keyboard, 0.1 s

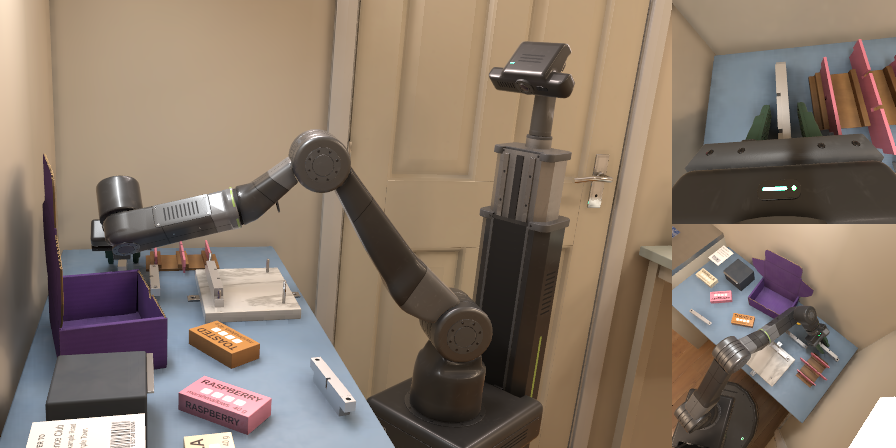R -407 464 1321, -19 71 68, 96 0 27, 38. Base. Camera 487, 2 26 96, 100 -7 0

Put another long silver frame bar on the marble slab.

> x38
